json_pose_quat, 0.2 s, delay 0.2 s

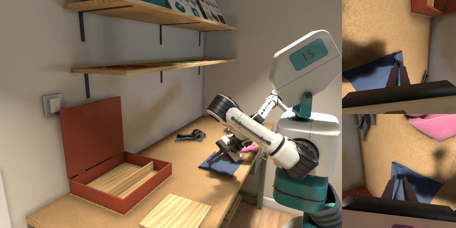R 438 -158 41, 62 18 -76, -77 -1 -64, 27. L 458 -16 36, 70 -16 -69, 70 1 71, 6. Base. Camera 30 1109 596, 49 -83 -25, -86 -51 -1
{"right": {"position": [0.438, -0.158, 0.041], "rotation": [0.297, -0.687, 0.639, -0.179], "gripper": 0.027}, "left": {"position": [0.458, -0.016, 0.036], "rotation": [0.326, 0.668, 0.632, 0.217], "gripper": 0.006}, "base": [0.000, 0.000, 0.000]}

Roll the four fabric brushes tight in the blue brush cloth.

{"right": {"position": [0.444, -0.150, 0.063], "rotation": [0.228, -0.700, 0.664, -0.128], "gripper": 0.046}, "left": {"gripper": 0.007}}
